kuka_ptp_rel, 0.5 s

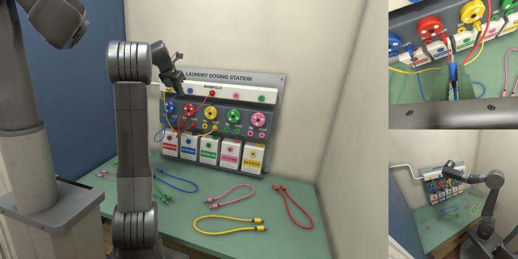R joints -27 15 68 -27 70 47, 594 103 467, 58 -18 -80, -29 -96 0, 11. Torso joints 416. Base. Camera -345 -300 663, 89 31 -35, 34 -94 4

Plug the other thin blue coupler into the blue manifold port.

PTP_REL {A1 5.77, A2 10.20, A3 -12.89, A4 10.46, A5 -5.65, A6 -20.95}
GRIP(0.4)
